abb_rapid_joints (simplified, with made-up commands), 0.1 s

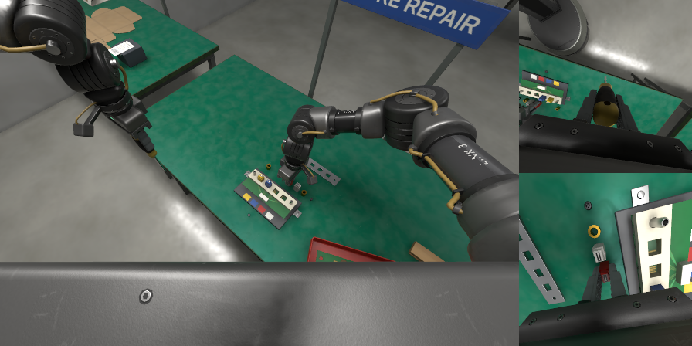R joints 72 11 -112 77 -62 -12 109, 499 -113 809, 0 0 -100, -74 68 0, 15. L joints 113 42 -120 117 -70 9 126, 471 301 1075, -1 0 -100, 60 80 0, 32. Torso joints 848. Base. Head 0 60. Camera 117 0 1527, 50 0 -87, 0 -100 0
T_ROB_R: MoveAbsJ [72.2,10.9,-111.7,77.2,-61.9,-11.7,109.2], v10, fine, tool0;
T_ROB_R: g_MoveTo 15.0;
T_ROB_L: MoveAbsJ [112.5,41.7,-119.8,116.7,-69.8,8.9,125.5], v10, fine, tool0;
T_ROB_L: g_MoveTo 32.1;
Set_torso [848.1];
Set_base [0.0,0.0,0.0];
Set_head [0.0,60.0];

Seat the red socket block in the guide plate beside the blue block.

T_ROB_R: MoveAbsJ [73.0,11.5,-111.2,78.7,-62.8,-11.7,110.1], v60, fine, tool0;
T_ROB_R: g_MoveTo 10.0;
T_ROB_L: MoveAbsJ [112.5,41.7,-119.8,116.7,-69.9,8.9,125.6], v10, fine, tool0;
T_ROB_L: g_MoveTo 0.0;
